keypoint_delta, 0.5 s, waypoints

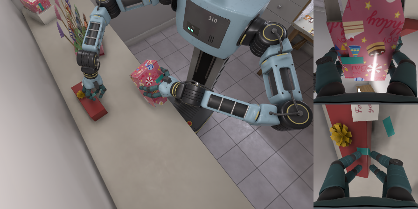R -325 751 417, -16 96 -22, 77 26 58, 18, tips 19 -17 132, 19 18 131, -19 17 131, -19 -17 131. L -27 627 410, -64 50 58, -67 0 -74, 111, tips 19 61 130, 19 -67 130, -19 -66 131, -19 61 131. Base. Camera 1680, -2 90 43, 100 2 0

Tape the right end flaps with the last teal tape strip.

R506502504510503507489496491t500505500i500495500m500496500r500504500 L500500500510499511490499489t499475504i499535506m499537505r499470503 B500500500
